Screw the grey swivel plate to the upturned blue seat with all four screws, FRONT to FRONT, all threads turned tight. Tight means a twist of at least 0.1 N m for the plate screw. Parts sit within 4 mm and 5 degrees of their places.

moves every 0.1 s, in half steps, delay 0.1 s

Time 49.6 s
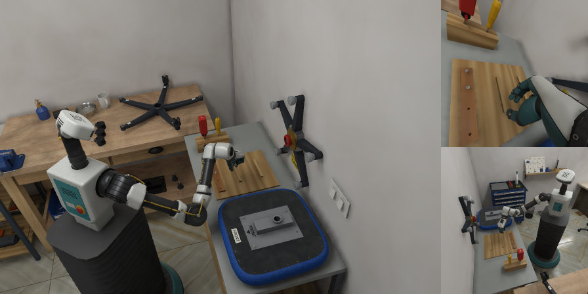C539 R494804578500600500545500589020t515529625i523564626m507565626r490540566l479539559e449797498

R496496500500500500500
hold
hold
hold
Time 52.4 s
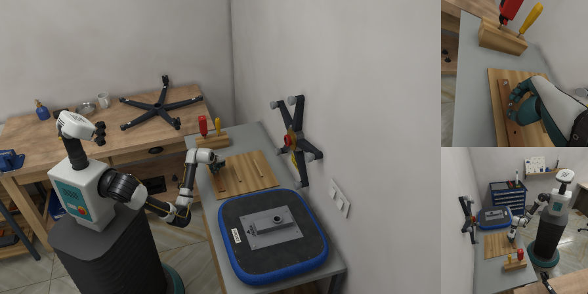C539 R469824592500600500542500591020t515529625i523564626m507565626r490540566l479539559e426818512

R497506499
hold
hold
Rt500506500i500494500m500494500
hold
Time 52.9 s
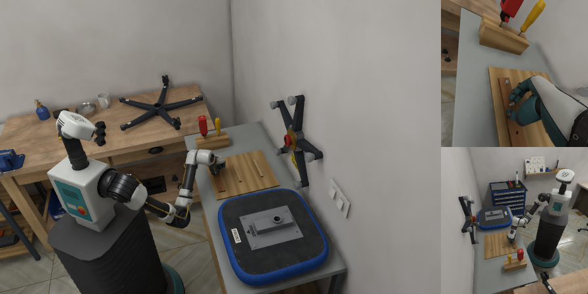C539 R469825592500600500542500591020t515529625i523564626m507565626r490540566l479539559e426818511

R498498501t500506500i500493500m500494500
Rt500506500i500493500m500494500
Rt500506500i500493500m500494500
Rt500506500i500494499m500494500
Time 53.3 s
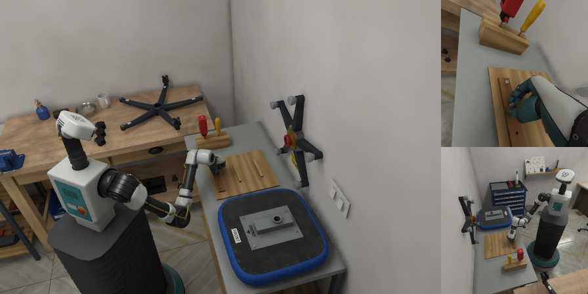C539 R469825592500600500542500591006t515535625i523556626m507557626r490540566l479539559e426818511

Rt501505498i500496498m499498498
Rm499498498r500501498l500500498
Rt501506497r500500497
Ri499499499r500500497l500500497
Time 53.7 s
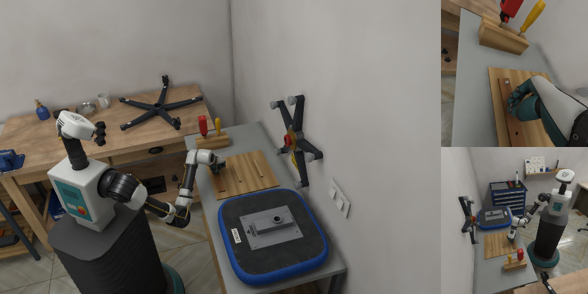C539 R469825592500600500542500591003t515536625i524553626m506555625r490540565l479539559e426818511

Rt500505499r500500497
hold
hold
Rr500501499l500501499
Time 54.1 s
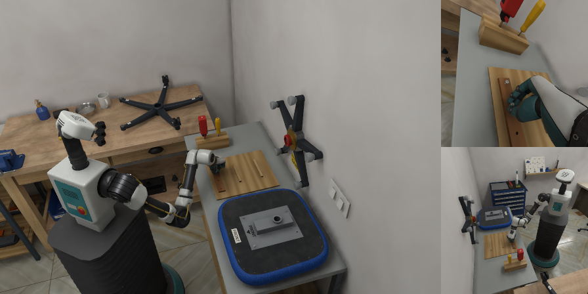C539 R469825592500600500542500591002t515537625i524554625m506555625r490540561l479539556e426818511

hold
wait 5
R497482499
R500464500
R514444497500504500500
